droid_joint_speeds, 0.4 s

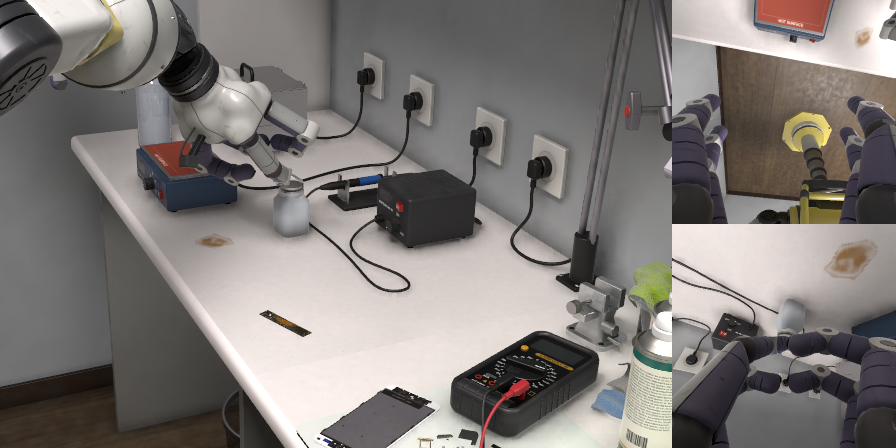R joints 132 2 -127 72 -77 48 131, 983 41 111, 63 12 -76, -40 90 -19, 0, tips 0 0 234, 29 18 173, -29 18 173, -29 -18 173. L joints 147 31 -123 80 -48 98 -48, 709 323 272, 0 0 -100, 6 -100 0, 202, tips 29 117 235, 29 -117 235, -29 -117 235, -29 117 235. Torso joints 303. Camera 267 -1304 675, 48 78 -39, 86 -52 2

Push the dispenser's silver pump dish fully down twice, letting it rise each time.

[-0.05, -0.04, 0.05, -0.17, 0.06, 0.07, -0.13, 1.00, 0.000, 0.000, 0.000, 0.000, 0.000, 0.000, 0.000, 0.000, 0.000, 0.000, 0.000, 0.000, 0.00, 0.00, 0.00, 0.00, 0.00, 0.00, 0.00, 0.00, 0.000, 0.000, 0.000, 0.000, 0.000, 0.000, 0.000, 0.000, 0.000, 0.000, 0.000, 0.000, 0.000]
